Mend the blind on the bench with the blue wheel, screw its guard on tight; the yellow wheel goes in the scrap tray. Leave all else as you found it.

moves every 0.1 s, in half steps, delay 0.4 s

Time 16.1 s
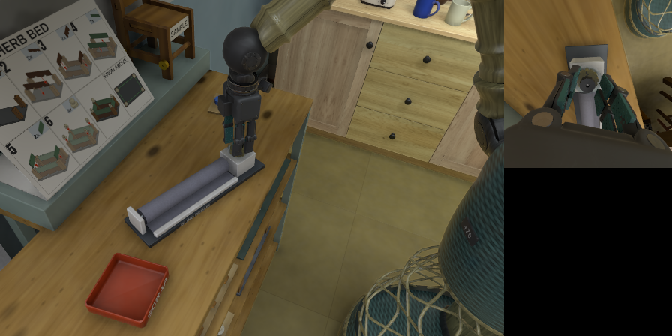C545 R503649417500600500541500409037e597520444

hold
hold
hold
hold
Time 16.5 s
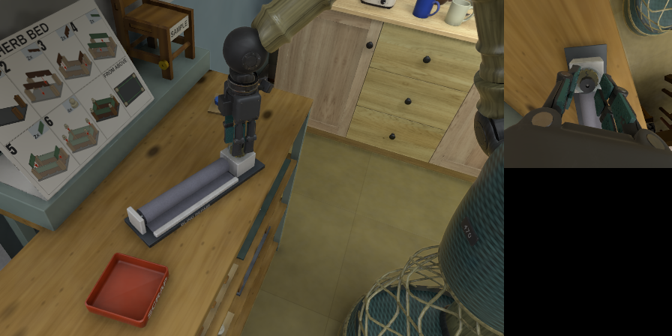C545 R503649417500600500541500409037e597520444

hold
hold
R501498497500476500500
R501498497500432500500
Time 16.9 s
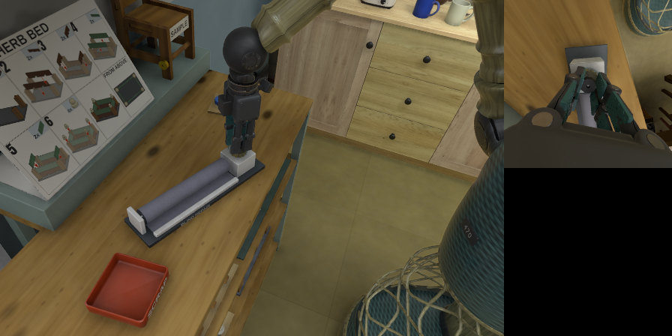C545 R503649418500600500541500409021e597520444

R501498497500398500500
R499498498500388500500
R499498498498388501500
R499496498498386501500
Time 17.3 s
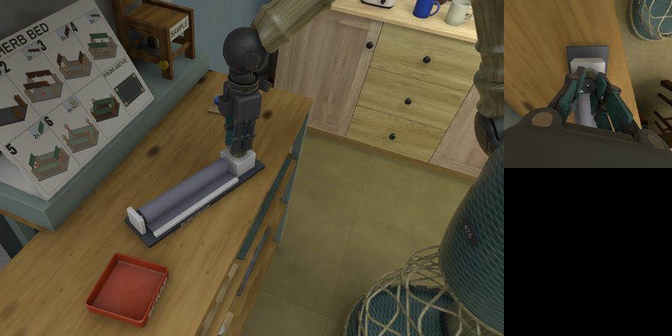C545 R503649418500600500561500420020e596522450

R499496498498386501500e487548583
R499496498498388501500
R499496498498388501500
R499496498498386501500
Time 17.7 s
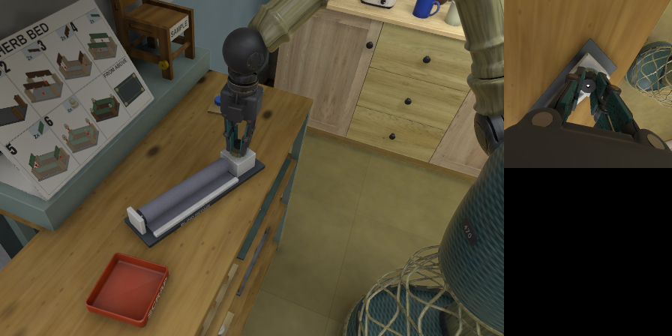C545 R503649418500600501600500491020e593530469

R499496498498386501500
R499496498498388501500
R499496498498388501500
R499496498500386500500
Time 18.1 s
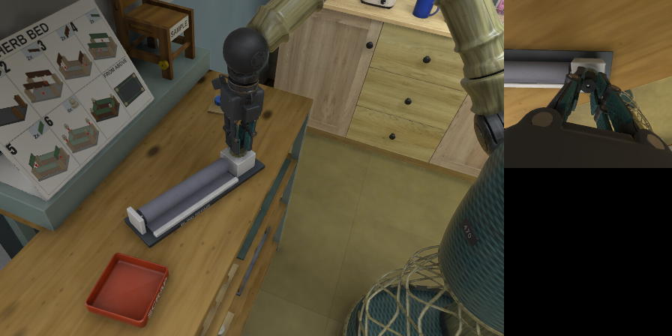C545 R503649417500600501574500568020e590541484

R499496498500386500500
R499494498500388500500
R499494498500388500500
R499494498500388500500
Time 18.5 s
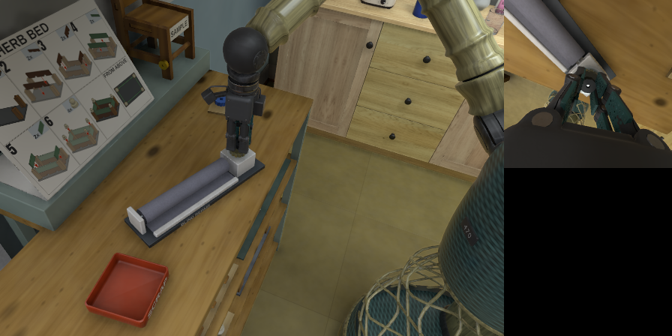C545 R503649418500600501500499600020e587553495

R498494496498390501500
R498494496500392500500
R498494496500392500500
R500494496498392501500
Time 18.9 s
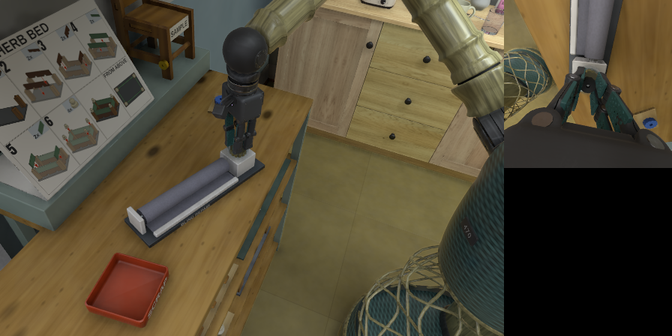C545 R503649418500600501426500567020e584562502

R501494497498392501500
R501494497500394500500
R501494497500394500500
R500494496500392500500
